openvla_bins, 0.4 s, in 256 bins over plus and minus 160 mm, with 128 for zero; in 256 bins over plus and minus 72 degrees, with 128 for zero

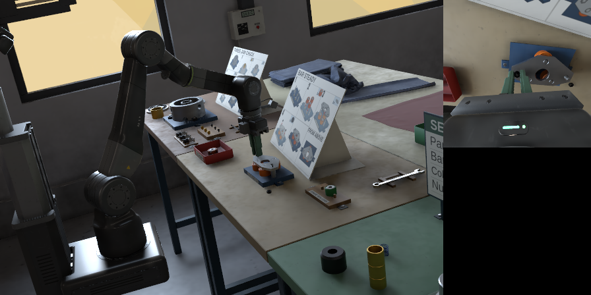R 119 14 1814, 17 93 33, 50 20 -84, 12. Base. Camera 697, -17 -93 -33

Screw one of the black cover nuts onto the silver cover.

128 128 128 142 204 155 0 128 128 128
